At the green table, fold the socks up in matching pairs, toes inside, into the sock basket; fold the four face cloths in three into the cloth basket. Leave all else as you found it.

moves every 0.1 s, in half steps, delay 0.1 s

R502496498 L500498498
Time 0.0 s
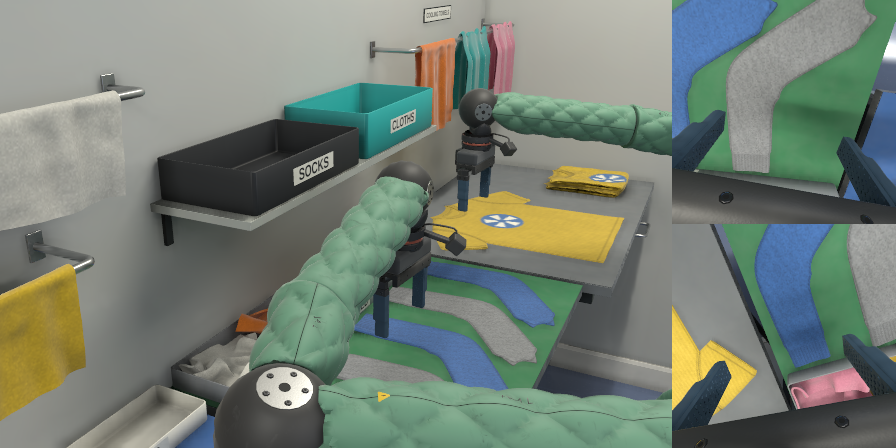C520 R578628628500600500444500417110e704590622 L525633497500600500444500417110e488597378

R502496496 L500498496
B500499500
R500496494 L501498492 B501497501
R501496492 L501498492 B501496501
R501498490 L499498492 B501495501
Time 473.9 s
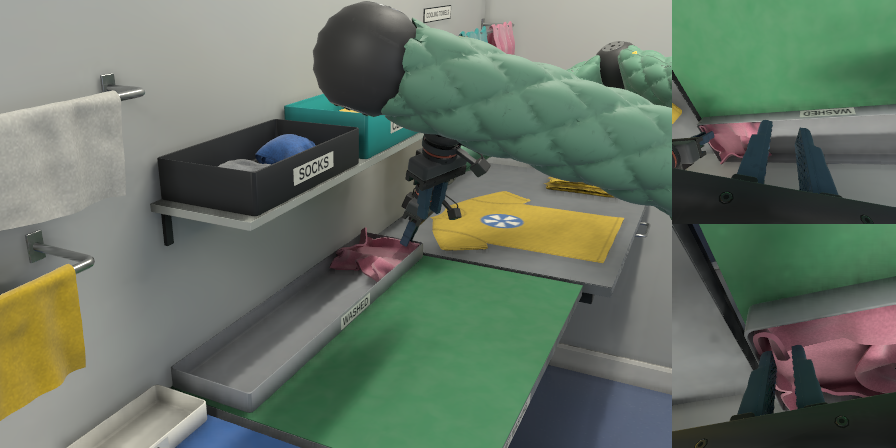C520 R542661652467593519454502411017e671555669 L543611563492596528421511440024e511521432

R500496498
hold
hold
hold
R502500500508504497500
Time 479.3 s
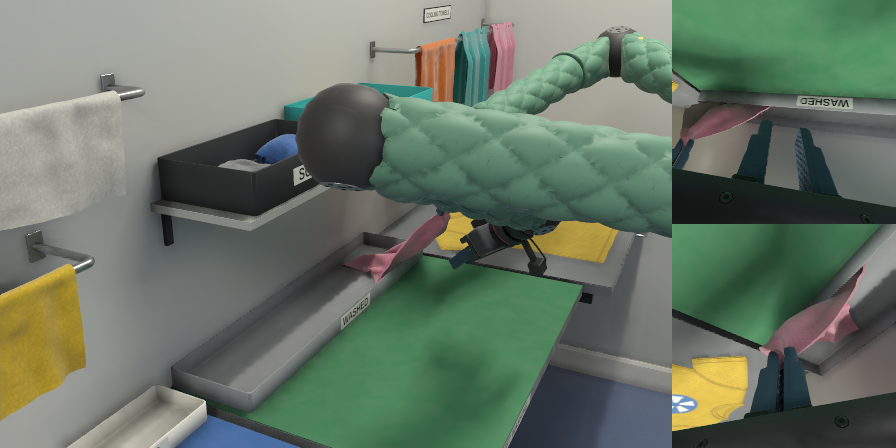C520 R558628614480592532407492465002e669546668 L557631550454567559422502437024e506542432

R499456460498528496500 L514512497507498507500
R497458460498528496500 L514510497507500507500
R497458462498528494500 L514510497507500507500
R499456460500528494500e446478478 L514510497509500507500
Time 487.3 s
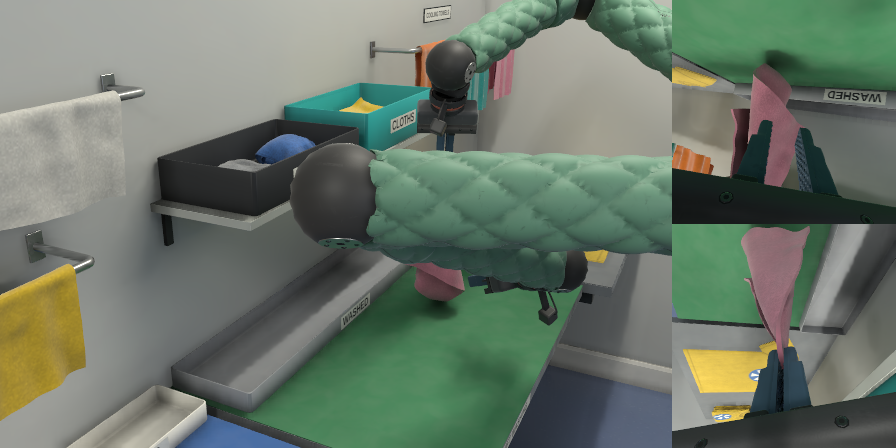C520 R553590585503590542400500509002e640512647 L566639548459546579411500454024e504558432

R504496500500474500500 L499496492500512500500
R504496500500474500500 L499496492500510500500
R504496500500474500500e508506505 L500496494500512500500e503500460
R504496500500476500500 L500494494500512500500e504508452
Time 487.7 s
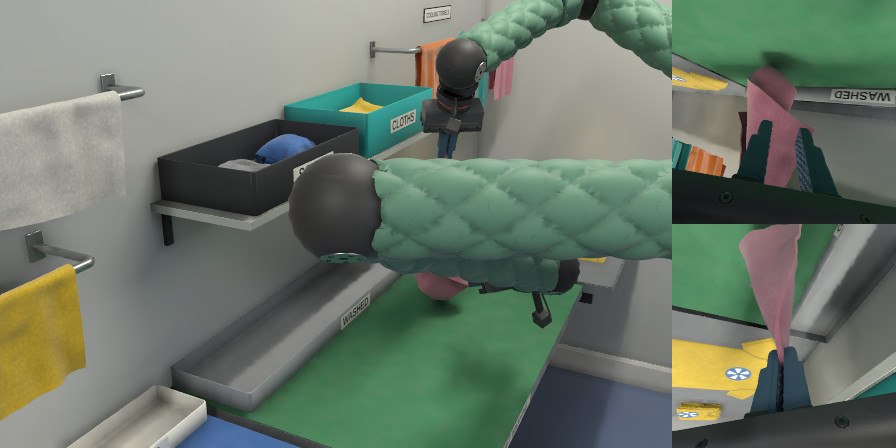C520 R554590585496590542401500490002e643512649 L565638546466547582408500462024e504559423

R502496500500476500500 L499496492500512500500e504512450
R502496498500474500500 L499496492500512500500e504510452
R504496498500476500500 L500496494500512500500
R504496500500476502500 L500496494500512500500
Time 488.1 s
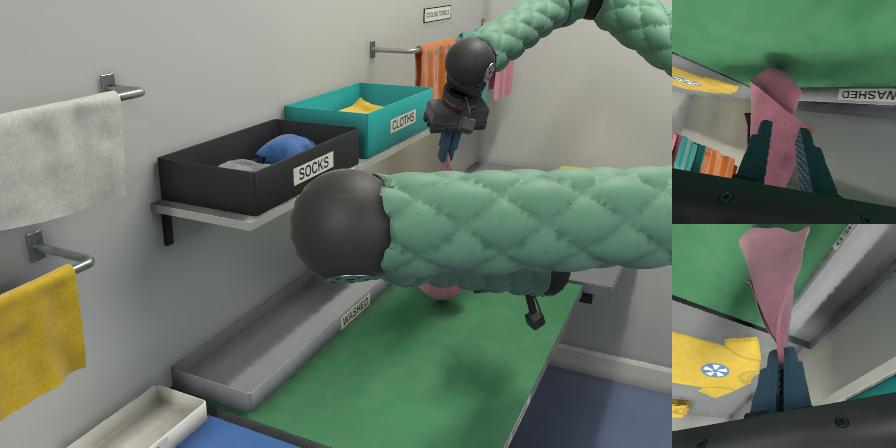C520 R554589585488590541404500472002e646512650 L565638545473547584405500470024e505560413

R504496502500474500500 L500494494500512500500
R504498500500474500500 L500496494500510500500
R504498500500474500500 L500496496500510500500
R504498500500476500500 L500494498500512500500
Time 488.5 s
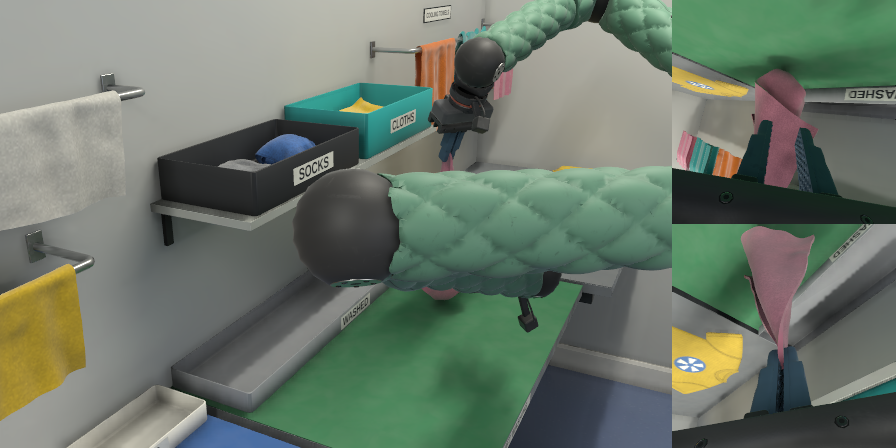C520 R554589585481590538411500455002e650514653 L564637544480547586403500478024e506559407

R502498500500476500500e513510509 L500494498500512500500
R504498500500476500500 L500494496500512500500
R504498500500474500500 L500496496500512500500
R504498500500474500500 L500494496500512500500e505486484
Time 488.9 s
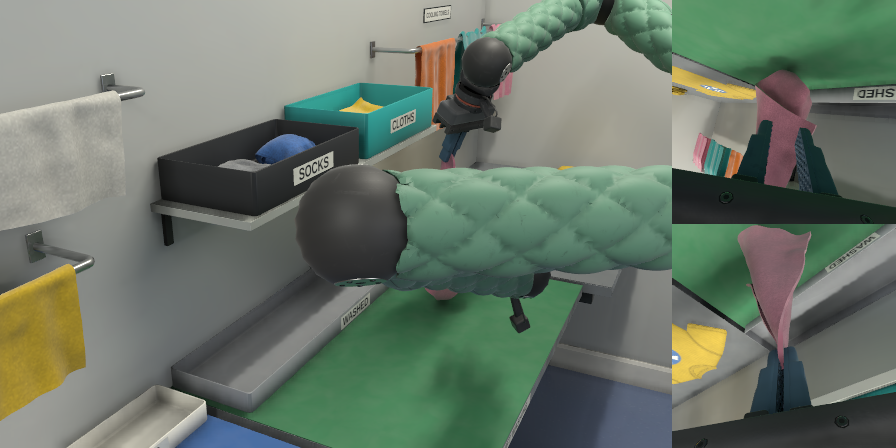C520 R554590586475590534420500440002e654515655 L564636543488547588401500486024e507556402

R504498500500474500500 L498496496500512500500
R504498500500476500500 L498496498500510500500
R504500498500474502500 L500498500500510500500
R502502500500474500500 L500496500502512502500
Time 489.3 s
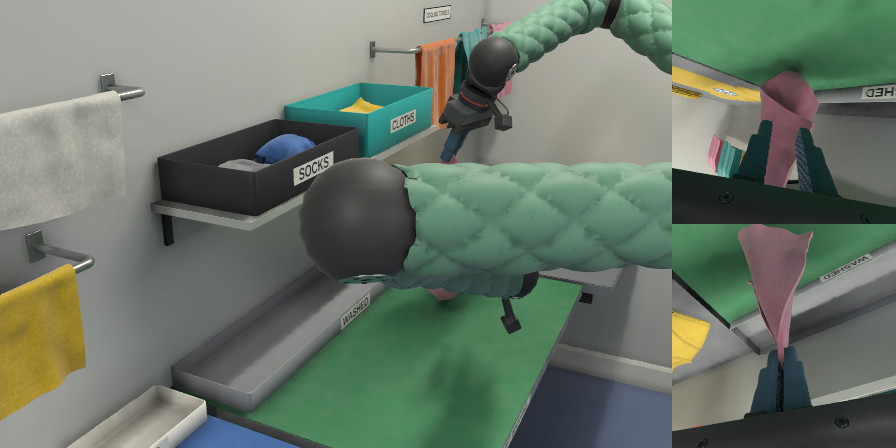C520 R555590586469590529432500426002e659518658 L563636543495547588400500494024e508554399

R502502502500472500500e517516511 L500496500502512502500
R502500500500472500500 L500498500502512500500
R504500500500472500500 L500498502500512500500
R504502500500472500500 L500498502500512500500
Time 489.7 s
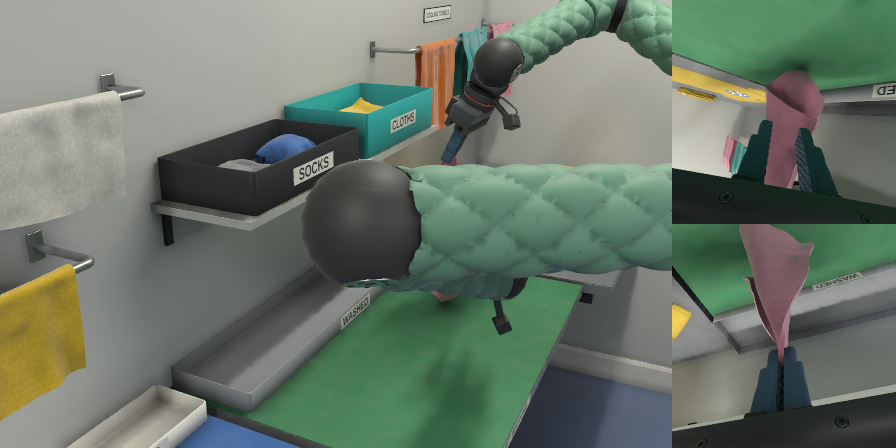C520 R555591586464590523448501414002e663520660 L563636543502546589400500503024e509554396

R504502500500474500500 L502496504502512500500
R504502500500478500500 L502498502502512500500e500500496
R504504498500484500500 L502498502500510500500
R502508498500490500500 L502498504500506500500
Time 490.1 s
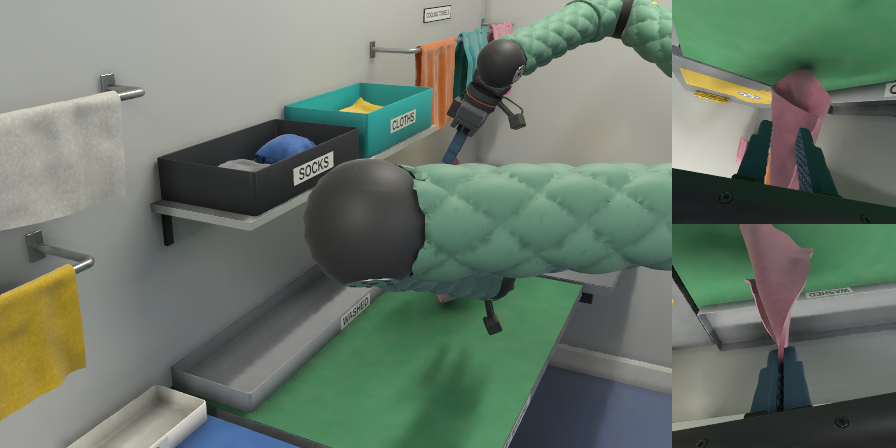C520 R555592586460590516464501407002e668524662 L563636544510545589401499512024e509553394

R502512500500494500500 L502500504500504500500
R502510500 L502500502500504500500
R502504498 L502500502500504500500
R502500498
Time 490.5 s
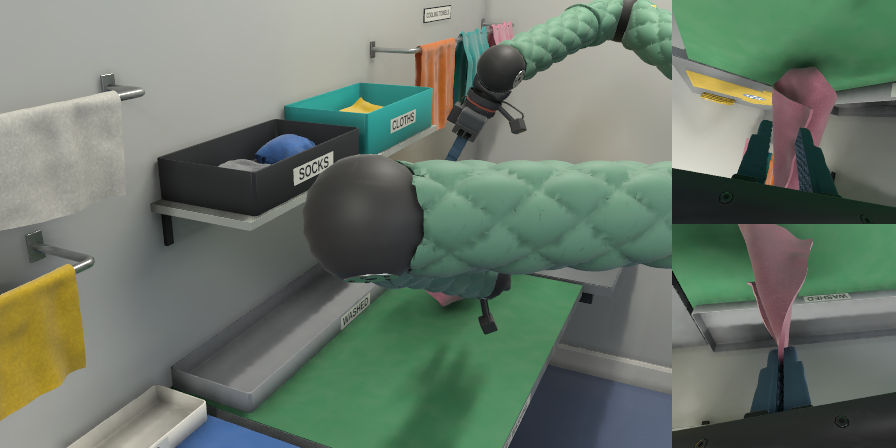C520 R555594586460591514467501405002e668526663 L563636545513545588401500515024e509552395

hold
hold
hold
hold
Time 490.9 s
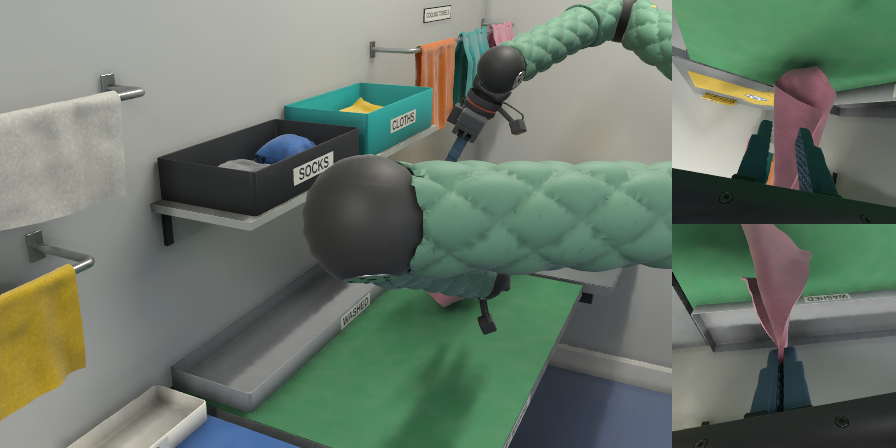C520 R555594586460590514467501405002e668526663 L563637545514545588401500515024e509552395

hold
R504496500
hold
hold
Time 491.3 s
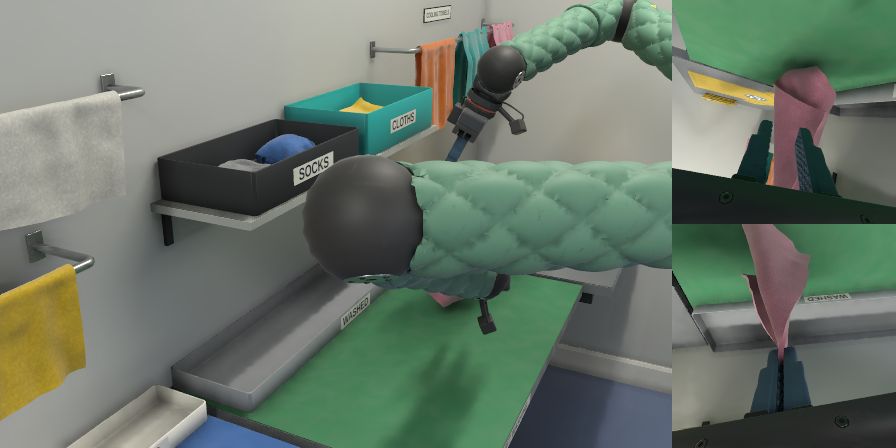C520 R555594586460590514467501405002e668526663 L563637545514545588401500515024e509552395

hold
hold
hold
hold
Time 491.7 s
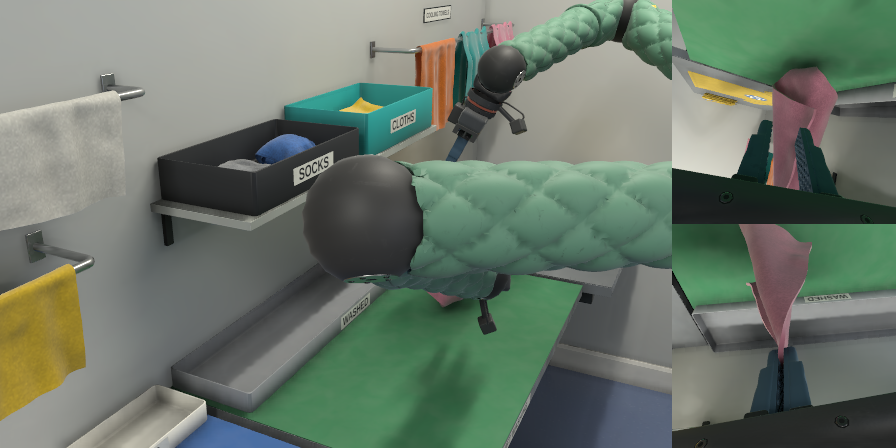C520 R555594586460590514467501405002e669526663 L563637545514545588401500515024e509552395

hold
hold
hold
hold
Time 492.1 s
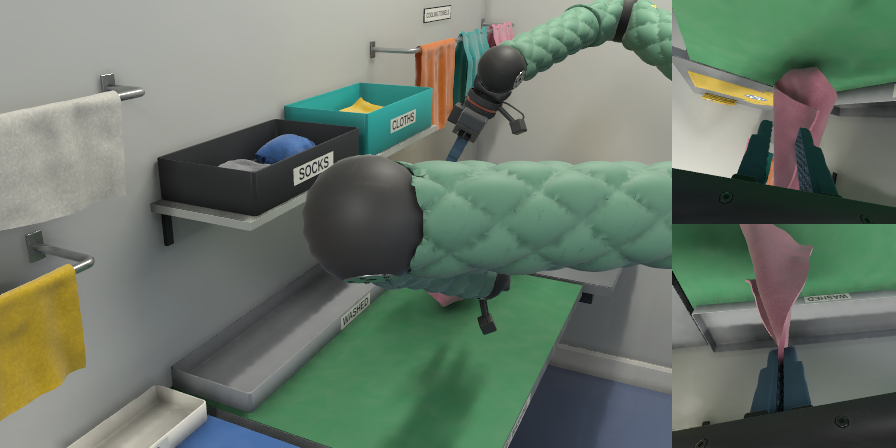C520 R555594586460590514467501405002e669526663 L563637545514545588401500515024e509552395

hold
hold
hold
hold
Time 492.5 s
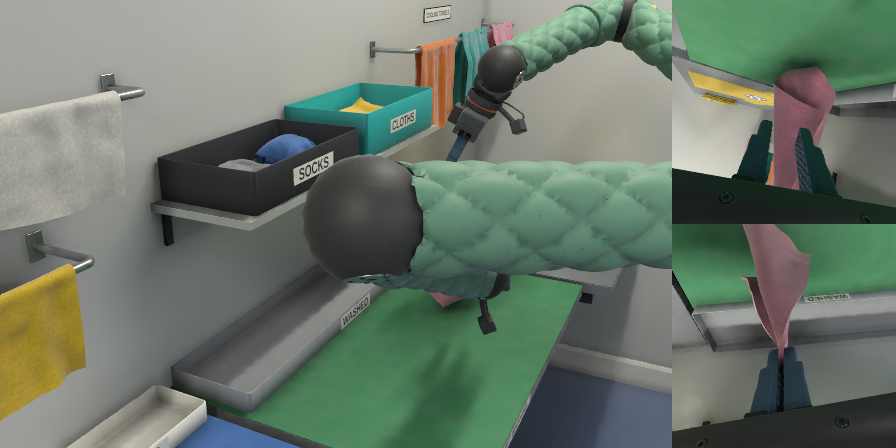C520 R555594586460590514467501405002e669526663 L563637545514545588401500515024e509552395

hold
hold
hold
hold
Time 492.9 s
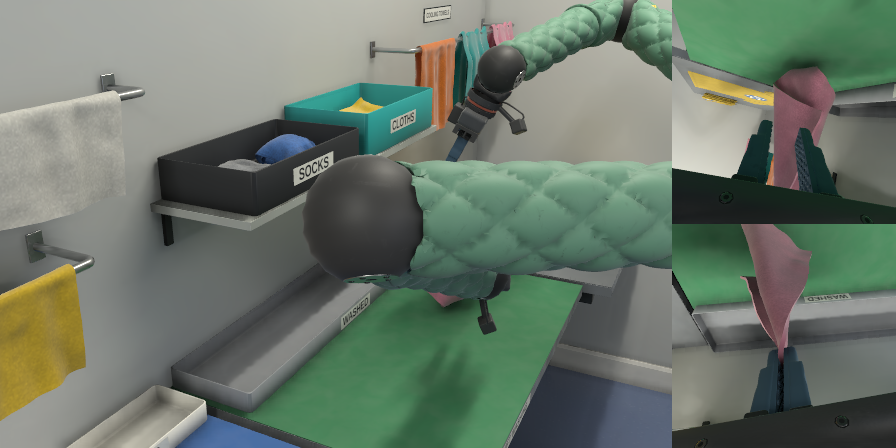C520 R555594586460590514467501405002e669526663 L563637545514545588401500515024e509552395

hold
hold
hold
hold
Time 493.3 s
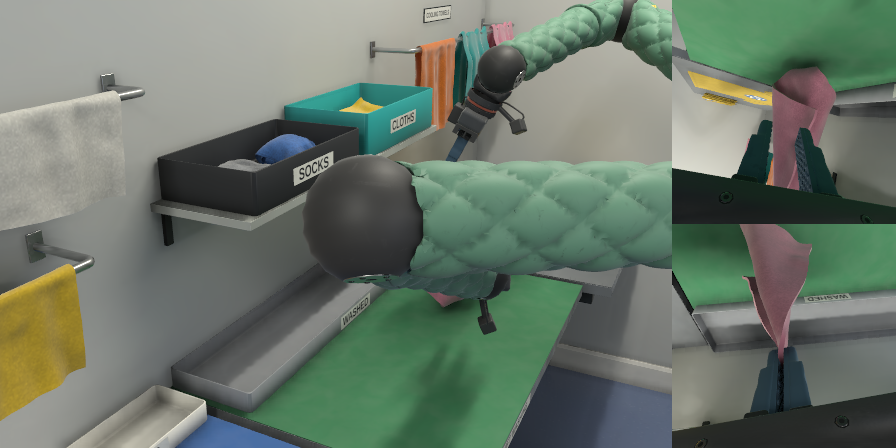C520 R555594586460590514467501405002e669526663 L563637545514545588401500515024e509552395

hold
hold
hold
hold
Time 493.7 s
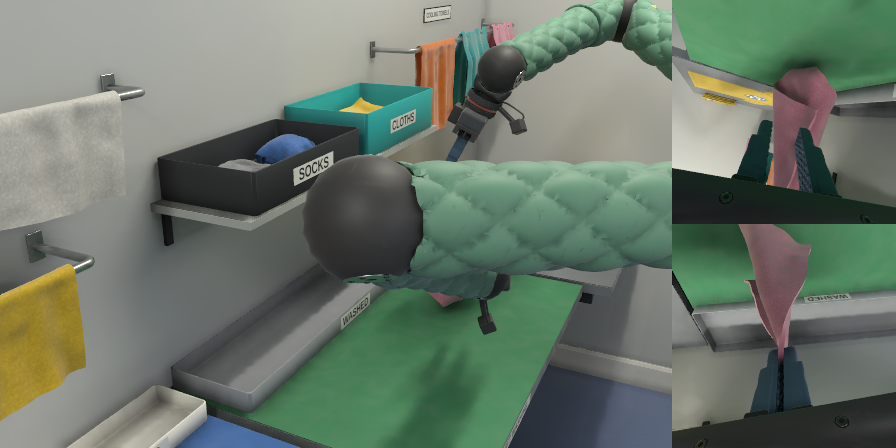C520 R555594586460590514467501405002e669526663 L563637545514545588401500515024e509552395

hold
hold
hold
hold
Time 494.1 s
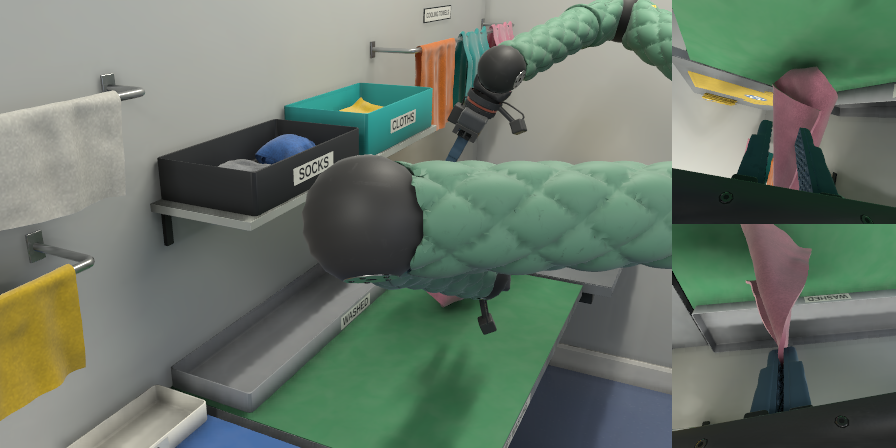C520 R555594586460590514467501405002e669526663 L563637545514545588401500515024e509552395

hold
hold
hold
hold
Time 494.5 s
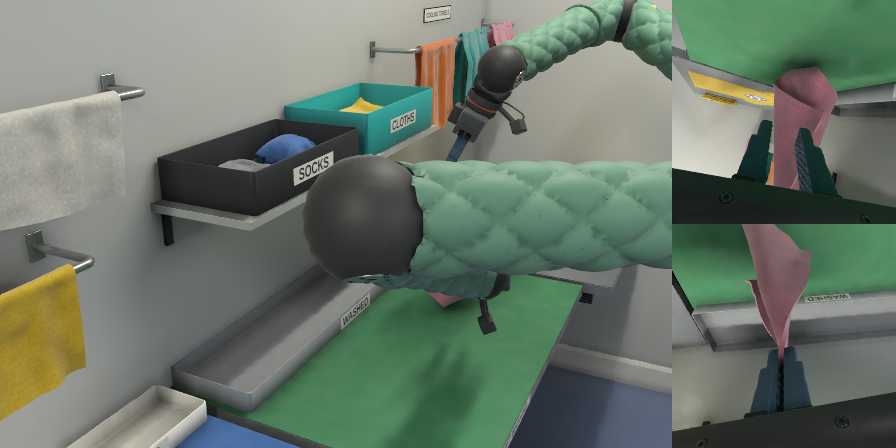C520 R555594586460590514467501405002e669526663 L563637545514545588401500515024e509552395

hold
hold
hold
hold
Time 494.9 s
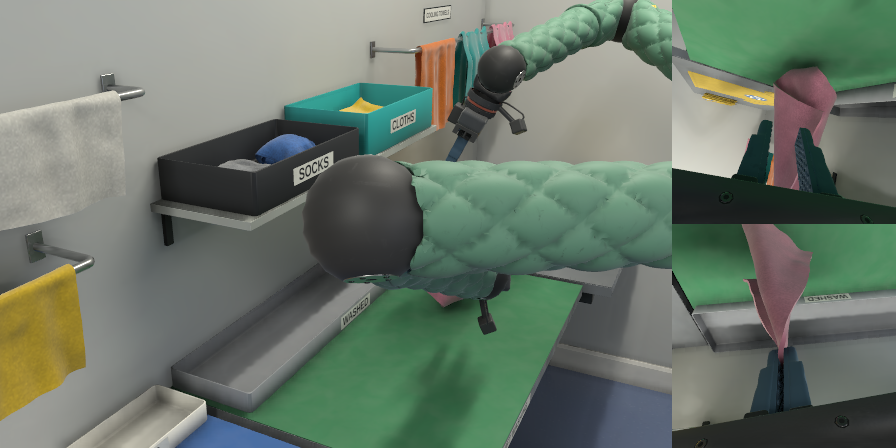C520 R555594586460590514467501405002e669526663 L563637545514545588401500515024e509552395

hold
hold
hold
hold
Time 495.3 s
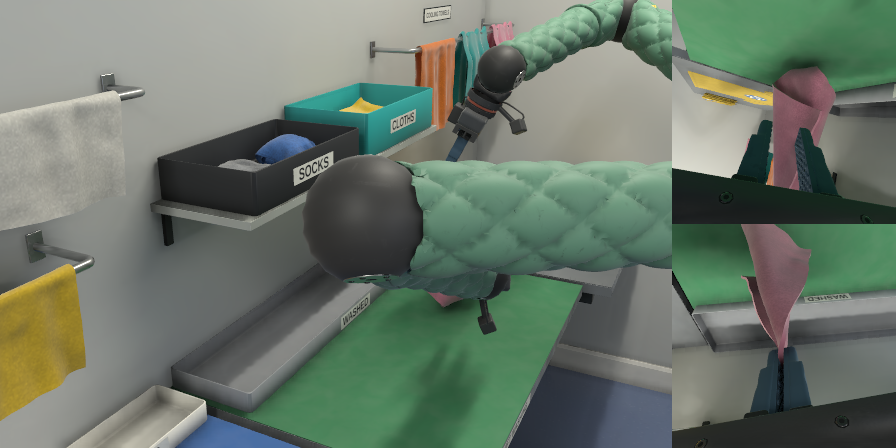C520 R555594586460590514467501405002e669526663 L563637545514545588401500515024e509552395

hold
hold
hold
hold
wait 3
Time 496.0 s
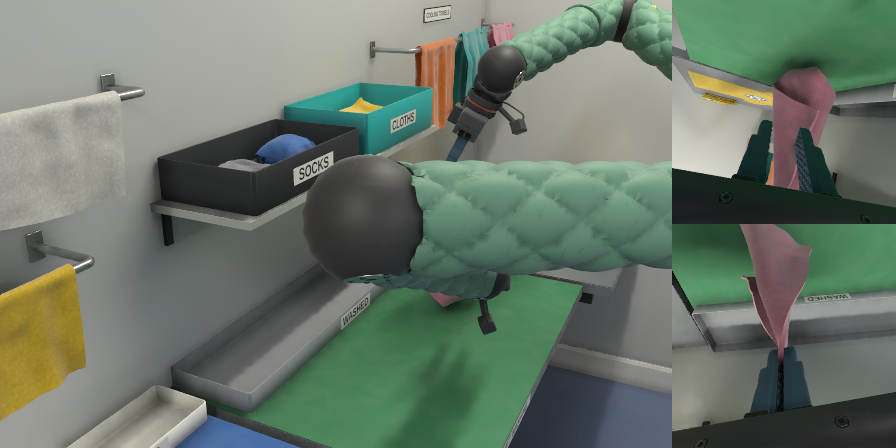C520 R555594586460590514467501405002e669526663 L563637545514545588401500515024e509552395

hold
hold
hold
hold
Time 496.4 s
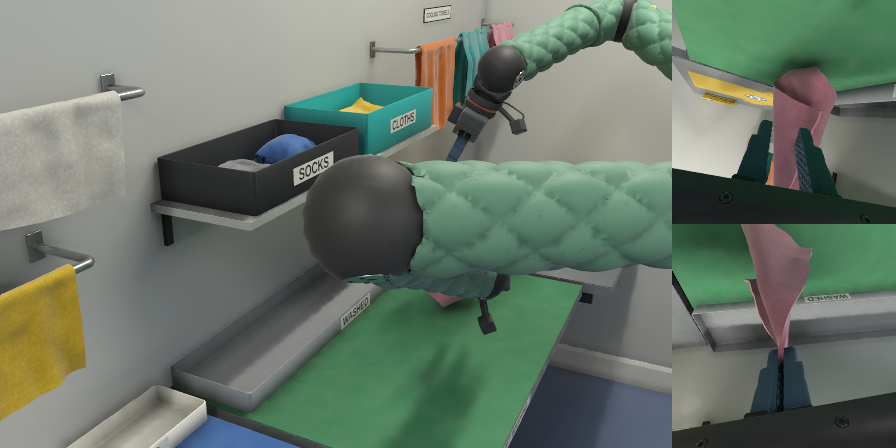C520 R555594586460590514467501405002e669526663 L563637545514545588401500515024e509552395

hold
hold
hold
hold
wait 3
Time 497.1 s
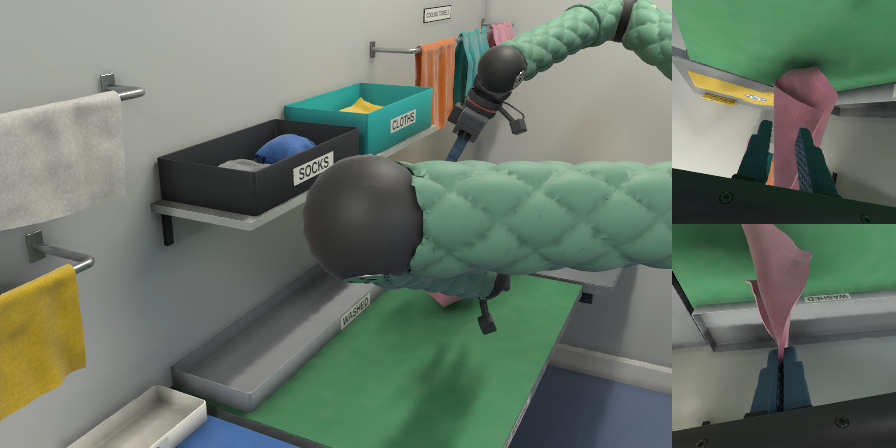C520 R555594586460590514467501405002e669526663 L563637545514545588401500515024e509552395

hold
hold
hold
hold
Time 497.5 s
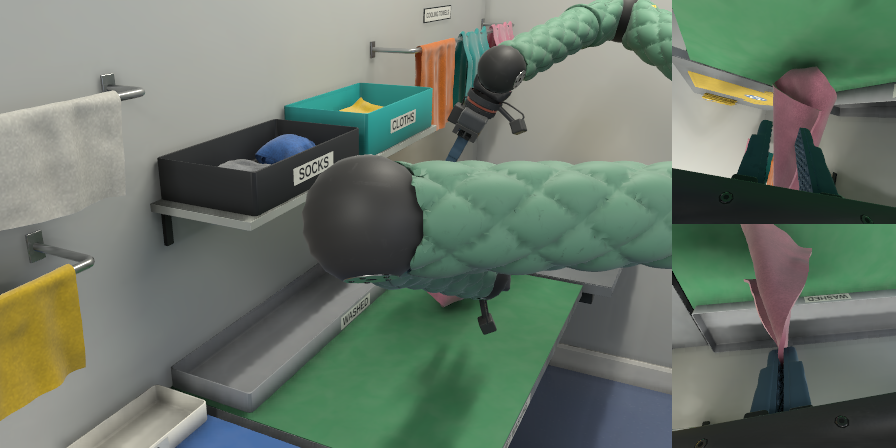C520 R555594586460590514467501405002e669526663 L563637545514545588401500515024e509552395

hold
hold
hold
hold
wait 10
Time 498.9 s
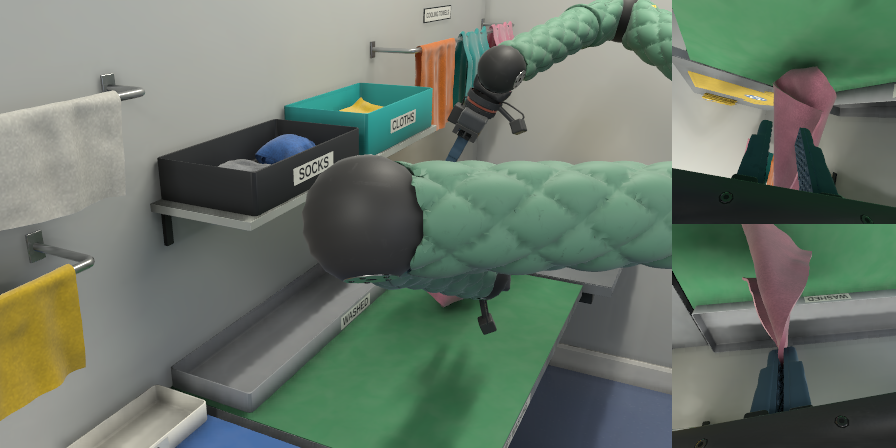C520 R555594586460590514467501405002e669526663 L563637545514545588401500515024e509552395

hold
hold
hold
hold
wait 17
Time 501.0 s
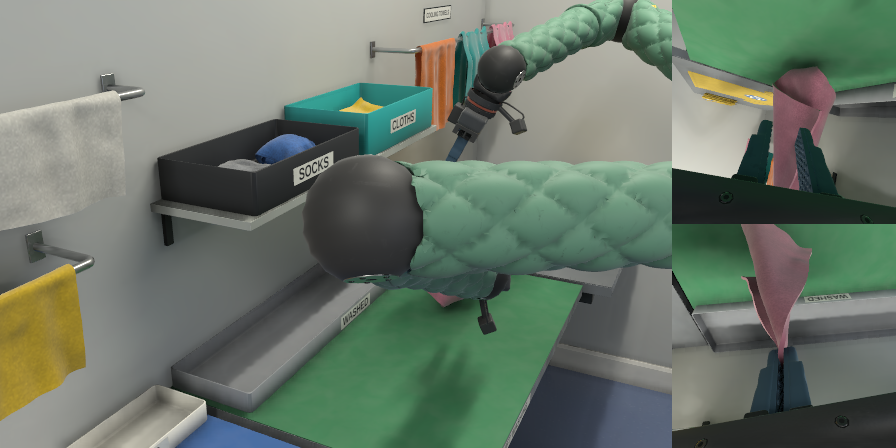C520 R555594586460590514467501405002e669526663 L563637545514545588401500515024e509552395

hold
hold
hold
hold
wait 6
